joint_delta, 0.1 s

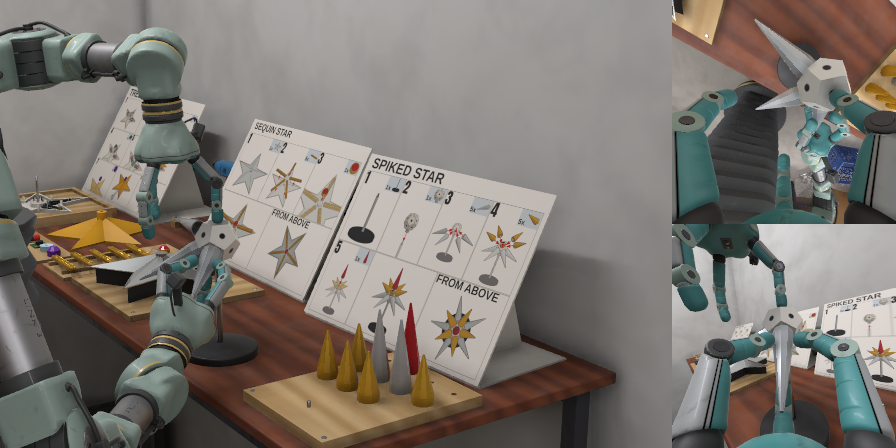R joints -1 31 -34 108 -137 -33 -56, 463 -117 137, 76 48 44, 65 -53 -54, 26, tips 0 -21 145, 18 10 145, -19 10 146. L joints 95 9 -88 95 -123 109 12, 464 -44 203, 5 -4 -100, 77 -63 7, 113, tips 0 64 147, 56 -33 146, -56 -32 147. Torso joints 382. Base. Camera -464 -1342 595, 68 69 -25, 72 -70 0

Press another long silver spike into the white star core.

R501500500499500501501513t500494501i505503501m495504500 L495486481468516515476485t500489501i500500500m499500500 B500500500
